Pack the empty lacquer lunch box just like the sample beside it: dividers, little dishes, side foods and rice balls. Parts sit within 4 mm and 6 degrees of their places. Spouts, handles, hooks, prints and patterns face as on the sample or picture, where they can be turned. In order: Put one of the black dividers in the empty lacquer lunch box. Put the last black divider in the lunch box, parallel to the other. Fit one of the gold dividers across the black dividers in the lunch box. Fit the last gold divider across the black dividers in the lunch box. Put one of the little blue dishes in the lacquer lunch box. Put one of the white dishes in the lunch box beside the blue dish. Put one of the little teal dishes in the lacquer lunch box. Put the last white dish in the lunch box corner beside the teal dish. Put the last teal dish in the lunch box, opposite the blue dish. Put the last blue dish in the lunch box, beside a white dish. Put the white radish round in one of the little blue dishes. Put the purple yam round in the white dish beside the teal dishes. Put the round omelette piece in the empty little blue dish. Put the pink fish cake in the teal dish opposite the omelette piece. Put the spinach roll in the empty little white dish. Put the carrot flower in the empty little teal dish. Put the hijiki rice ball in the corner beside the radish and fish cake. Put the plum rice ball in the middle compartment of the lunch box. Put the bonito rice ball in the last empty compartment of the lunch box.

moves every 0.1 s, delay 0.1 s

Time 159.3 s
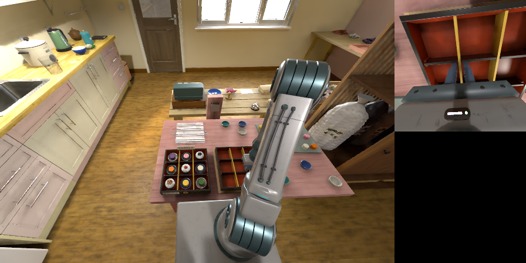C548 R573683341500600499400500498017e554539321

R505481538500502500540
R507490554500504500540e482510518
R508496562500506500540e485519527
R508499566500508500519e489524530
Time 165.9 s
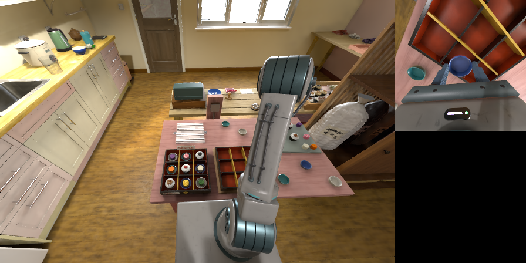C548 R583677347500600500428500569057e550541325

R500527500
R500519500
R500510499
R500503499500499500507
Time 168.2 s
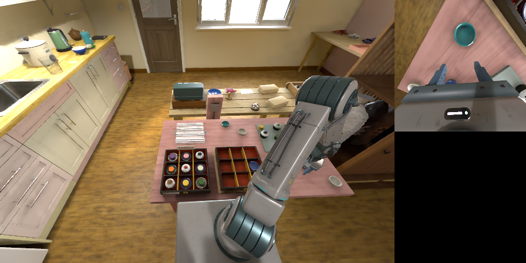C548 R641676334499600500427500568067e584554321

R565500486
R566500487
R565501487500500499500
R562506487
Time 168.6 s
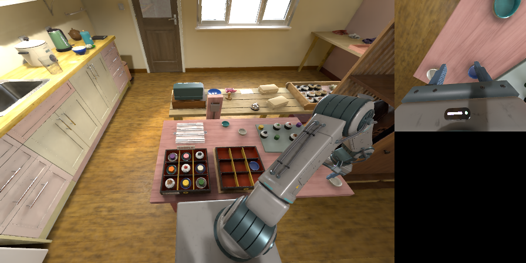C548 R668676328499600499427500568067e600567317

R556512489
R539520493
R520523497
R507515500
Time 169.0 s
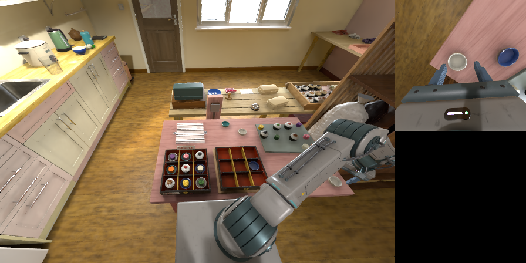C548 R688682324499600499427500569067e612583312

hold
R500500501
hold
hold
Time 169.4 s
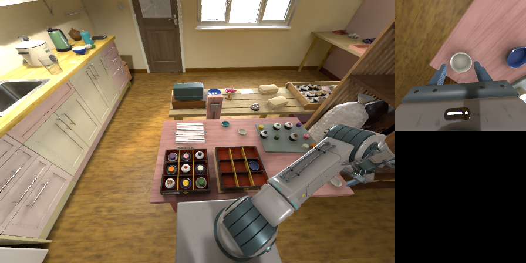C548 R689685324500600500427500569067e613585312

hold
hold
R499504499
R498508499
R499510499
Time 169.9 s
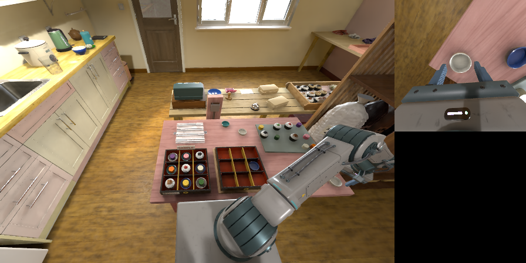C548 R689686324500600500427500568067e613585312

R499509500
R499506500
hold
R500500500
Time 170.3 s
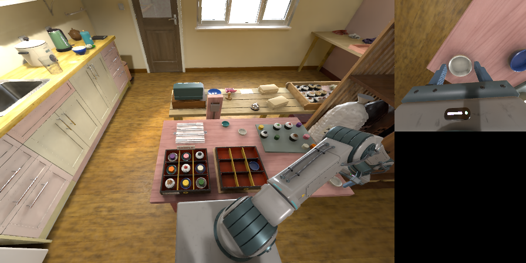C548 R689689324500600500427500568067e613586312

R500500500500500500497
hold
R500500500500500500497
hold
R500499500500500500497
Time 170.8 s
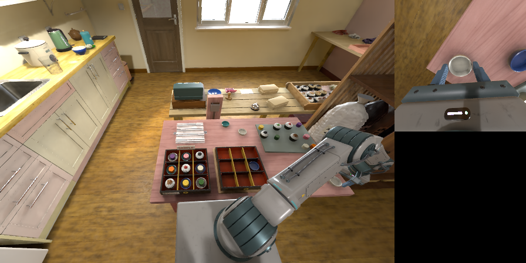C548 R689689324500600500427500568061e613587312

hold
R500500500500500500497
hold
R500500500500500500497
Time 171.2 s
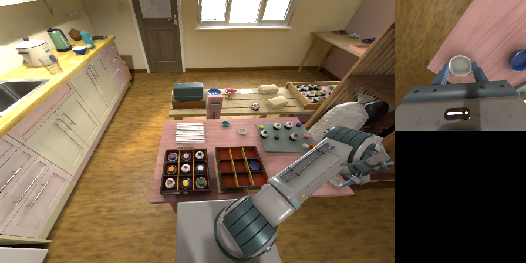C548 R689689324500600500427500568055e613586312

hold
hold
R500500500500500500496
R500500500500500500509
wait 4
R499488500e496494503
R496475500
R483467501
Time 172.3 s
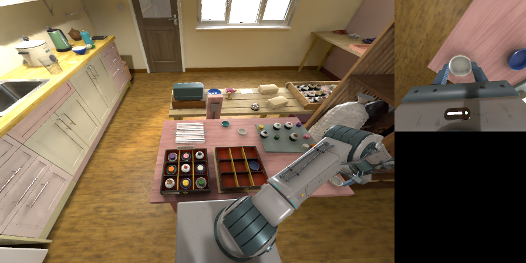C548 R688684324500600500427500568055e611583313

R468468500
R453477501
R443488500
R438496500
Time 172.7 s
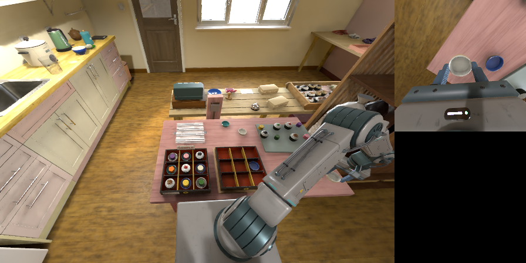C548 R670674324500600500427500568055e599564315

R437499501
R437500501
R437500501e466473503
R437500501
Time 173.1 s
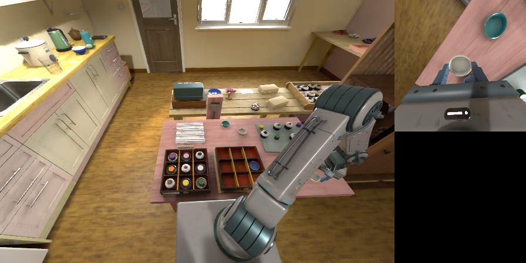C548 R644674325500600500427500568055e584550317

R437500501
R438500500
R438500500
R437500501
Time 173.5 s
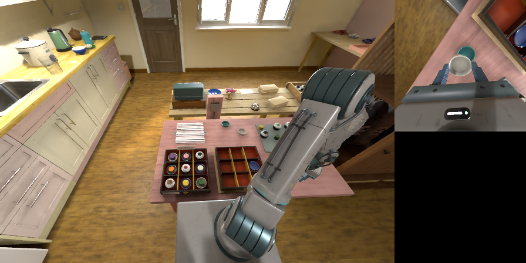C548 R617674325500600500427500568055e571541315

R438500501
R440501500
R444502500
R456505500
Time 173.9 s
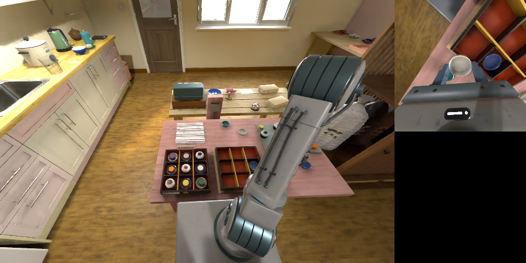C548 R592674326500600500427501568055e559535313

R471506501
R486505500
hold
R500500500
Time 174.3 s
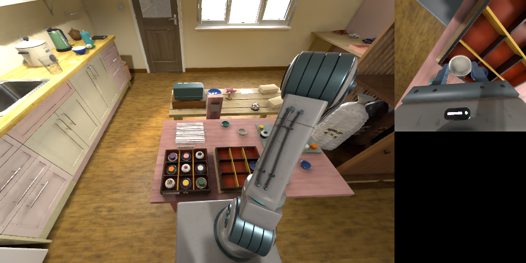C548 R584676326500600500427500568055e557535313

hold
hold
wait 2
R500514501500501500500
R499527501
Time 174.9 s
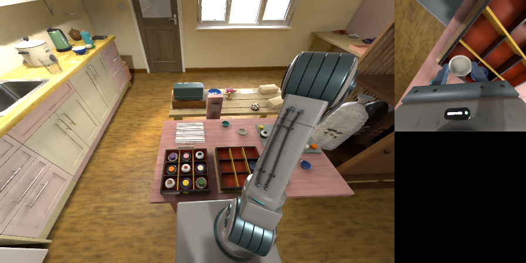C548 R584677326500600500427500568055e559536315

R500528500500501500500
R501519500
R500509500
R500503500500500500510
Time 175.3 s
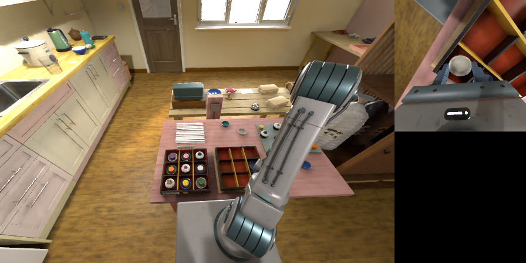C548 R584687326500600500428500569055e569542318

R500502500500500500509
R500501500
hold
hold
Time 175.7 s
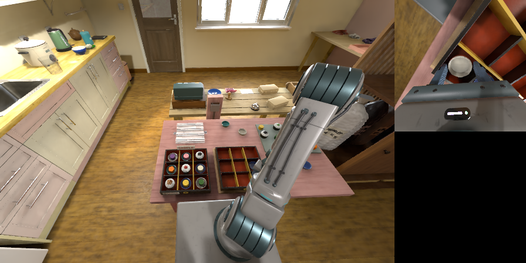C548 R584687326500600500428500569064e569542318

hold
hold
R500487500
R502475501
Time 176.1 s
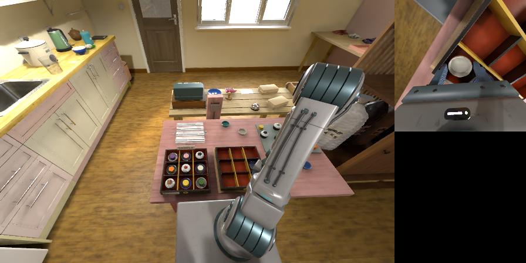C548 R583686326500600500428500570064e566541317

R514473501
R530479501500500500503e486493497
R548487502e504503502
R558495503e520511505
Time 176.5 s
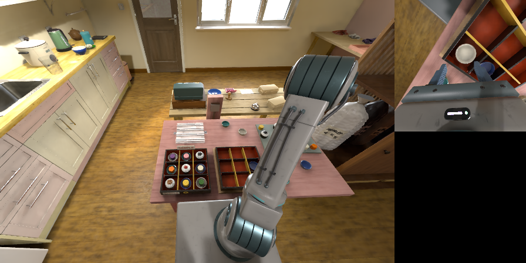C548 R595676327500600500428500570067e561537316

R561505502
R556513502
R538520501
R519522501
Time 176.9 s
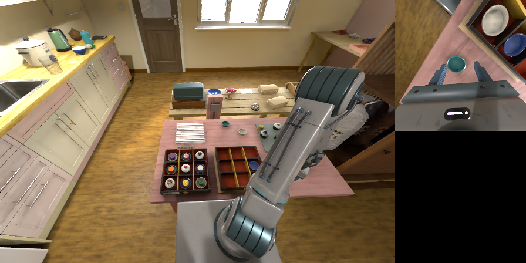C548 R617681327499600499428500569067e574546319

R506515500
hold
hold
hold
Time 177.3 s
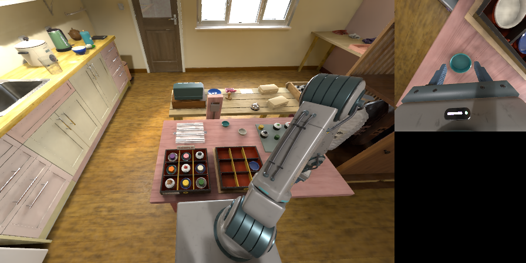C548 R619685327500600500428500570067e578548320

hold
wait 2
R500504501
R500509501
R500511501
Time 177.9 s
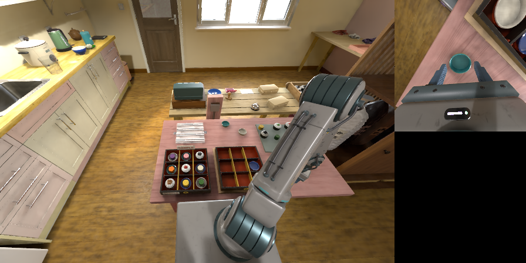C548 R619686327500600500428500569067e579550320

R500509500
hold
hold
hold
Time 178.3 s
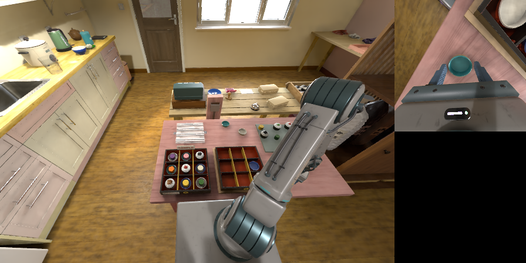C548 R619689327500600500428500570067e580551321

R500500500500500500497
hold
R500500500500500500497
hold
R500500500500500500497
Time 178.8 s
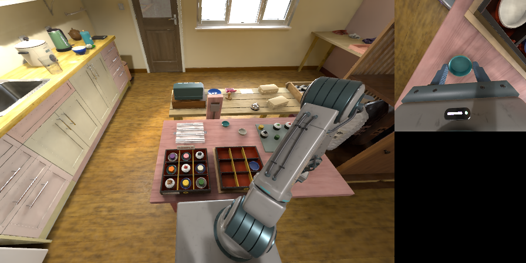C548 R619689327500600500428500570061e580551321

hold
R500500500500500500497
hold
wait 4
R499487501
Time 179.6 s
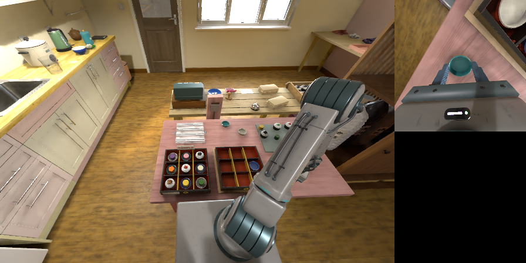C548 R619689327500600500428500570057e581551321

R496473503
R484466511
R470468519
R457479529
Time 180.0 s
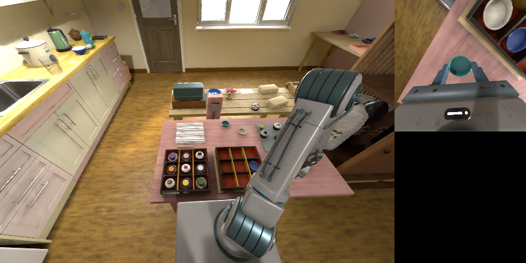C548 R613676332500600500428500570057e568543319

R450491534
R446498536
R445500537500499500500
R445500537
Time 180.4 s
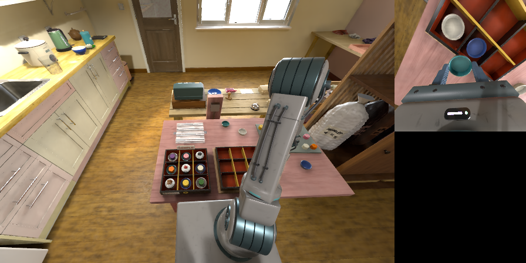C548 R591674347500600500428501569057e551540324

R446500537e459503512
R448501536500500501500e460505511
R450502533
R461505526
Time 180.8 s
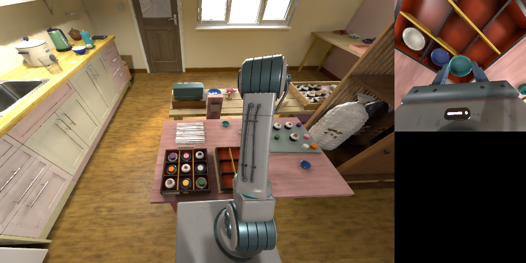C548 R569675362500600499428501569057e534542328

R474507517
R487505509
hold
hold
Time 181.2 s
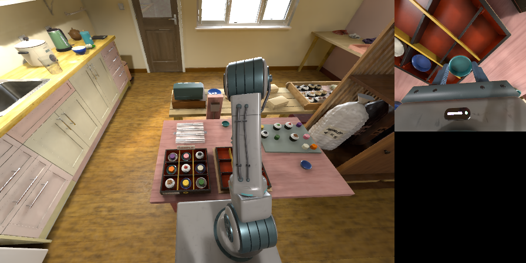C548 R561677367500600499428501569057e530544331

hold
hold
hold
hold
R501513499
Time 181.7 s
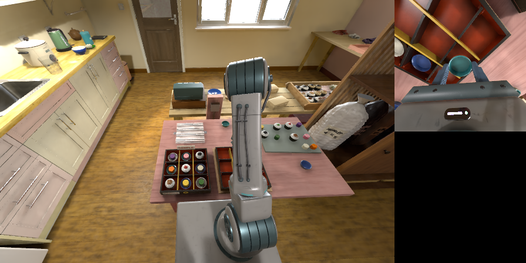C548 R562676367500600499428500569057e530544331

R502526499
R502527500
R501519500
R500510499
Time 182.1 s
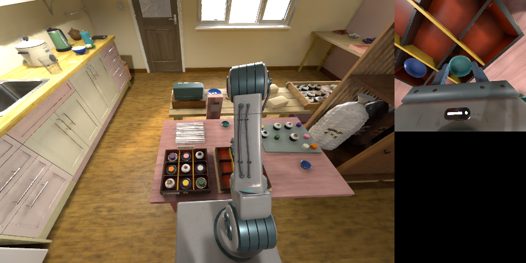C548 R562686367500600499428500569057e534550336

R500503500500499500508
hold
R500501500500500500500
hold
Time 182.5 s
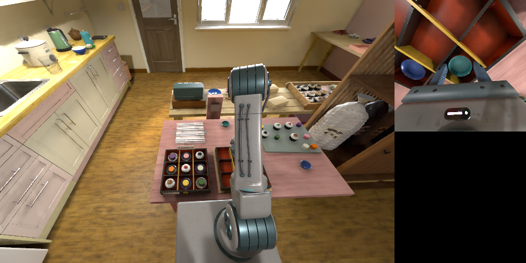C548 R562687367500600499427500569065e534550337

hold
hold
R500486500
R501474503
R506472516500498500500
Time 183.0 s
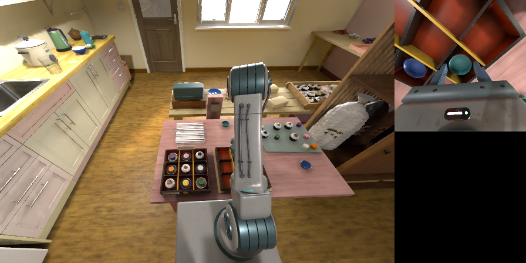C548 R562682367500600499427500569065e532547334

R513479531500495500503
R520488548500489500500
R524494557500483500500
R525499562500480500500
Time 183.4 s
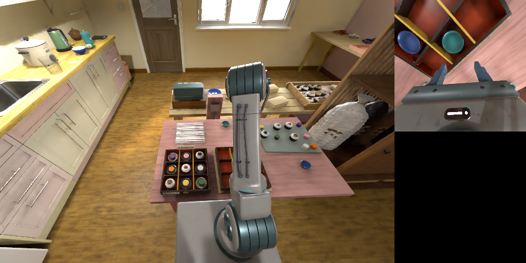C548 R570676385500600499418500557068e534552338

R525501563500480500500e517536528
R524507560501483500500e518541528
R522513555501486500500
R516521538501491500500
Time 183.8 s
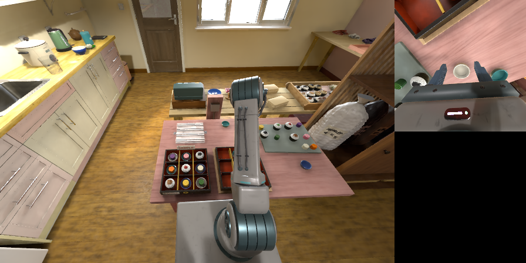C548 R580678410500600499406500534068e542569350

R508524520
R502516507
hold
R500500500
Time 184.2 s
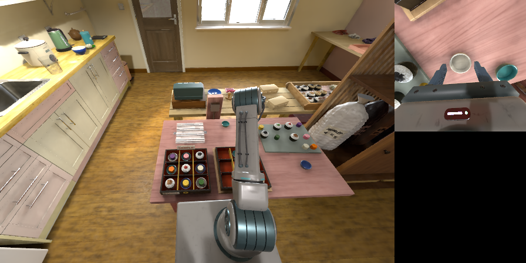C548 R583685415500600499405500531068e545577353

hold
hold
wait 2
R500504500
R499508499
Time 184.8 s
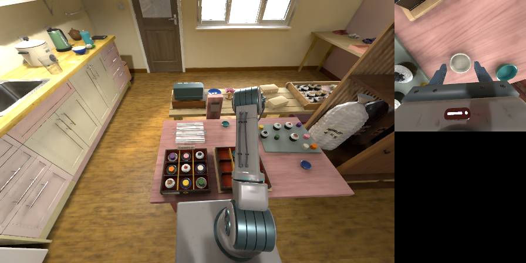C548 R583685416500600500405500531068e545577353

R499510499
R500509500
R500506500
R500502500
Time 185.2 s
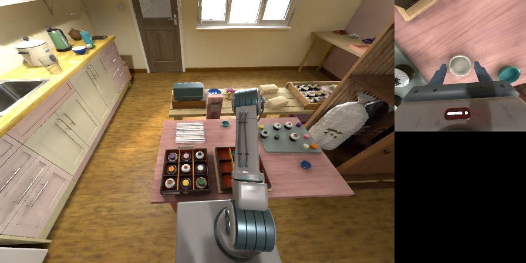C548 R582689415500600500405500531068e546579354

hold
R500499500500500500497
R500500500500500500496
hold
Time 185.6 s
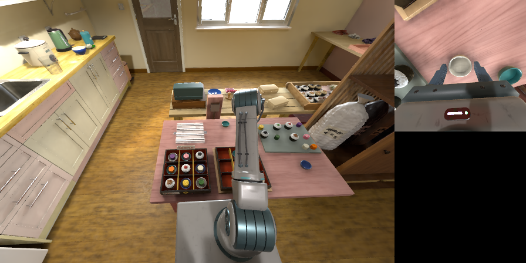C548 R582689415500600500405500531064e545579354

R500500500500500500497
hold
R500500500500500500497
hold
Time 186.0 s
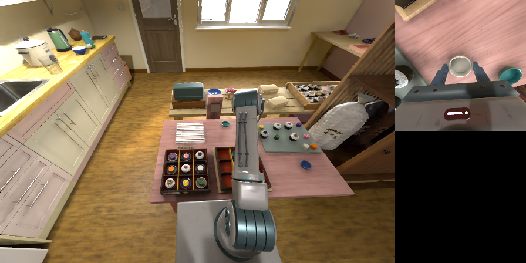C548 R582689415500600500405500531058e545579354

R500499500500500500497
hold
hold
R500500500
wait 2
R500488499
R498475497500499500500
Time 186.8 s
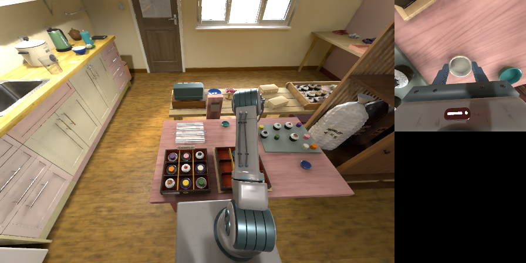C548 R582689415500600499405500531056e545578354

R490467488500493500500
R481468477500486500500
R471477465500475500500
R464488456500466500500
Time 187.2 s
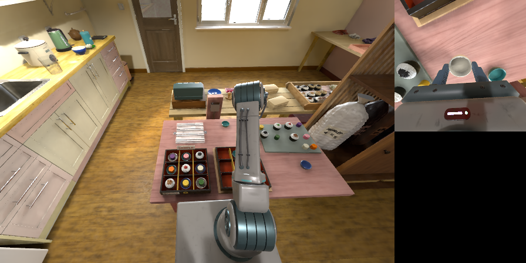C548 R577676409500600500402500517056e541562346

R462496452499462500500
R461498452499461500500
R461499453499461500500
R461500453500462500500
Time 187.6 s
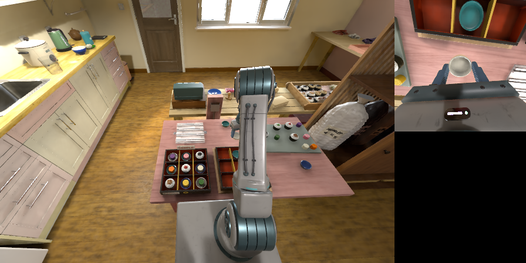C548 R560674389500600500407500462056e538547334

R463501454500469500500
R466502457499478500500
R473504467499488500500
R482506478
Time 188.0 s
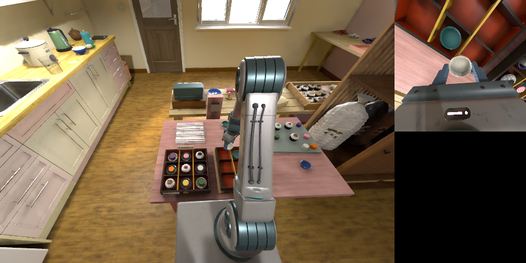C548 R545675370500600500430500428056e534540326

R492505489
hold
hold
hold
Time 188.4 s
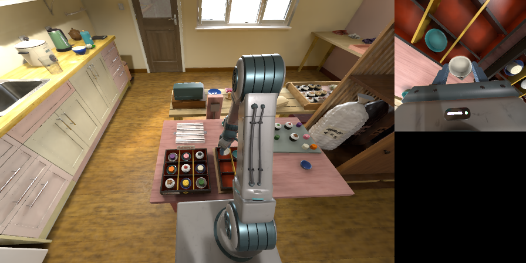C548 R541676366500600499431500427056e533540325

hold
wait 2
R500514499
R500527499
R500528500
